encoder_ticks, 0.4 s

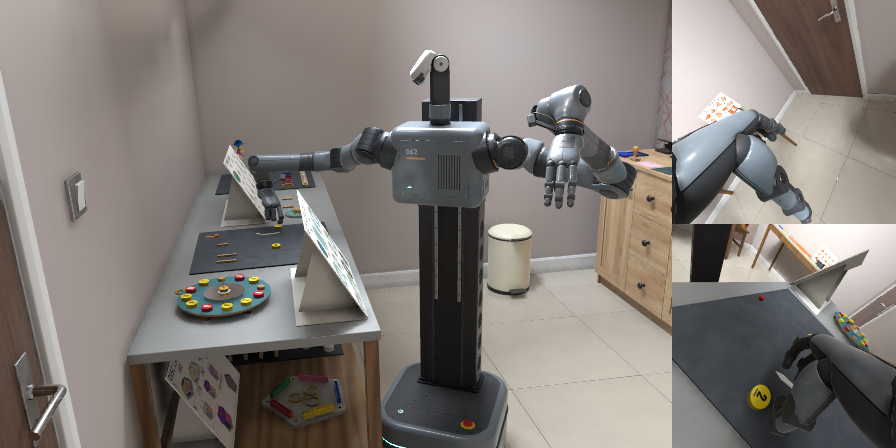R joints -56 45 65 67 102 -105 -115, -68 -684 39, 0 -2 -100, 72 69 -1, 25, tips 17 18 108, 27 75 109, 6 44 74, -13 40 66. L joints 13 75 24 127 77 -99 33, 476 374 357, 0 0 -100, -100 0 0, 96, tips 17 13 122, 29 -106 123, 6 -107 125, -18 -107 121. Torso joints 626. Base. Camera 1896 460 736, -87 -39 -30, -39 92 -5
1411,2562,2784,2809,3208,850,741,25,17,18,108,27,75,109,6,44,74,-13,40,66,2198,2900,2325,3498,2922,926,2429,96,17,13,122,29,-106,123,6,-107,125,-18,-107,121,626,0,0,2048

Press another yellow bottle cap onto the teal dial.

1417,2578,2776,2741,3190,835,685,25,17,18,107,26,75,109,6,44,75,-13,40,66,2197,2900,2325,3498,2922,926,2429,96,17,13,122,29,-106,123,6,-107,125,-18,-107,121,626,0,0,2048
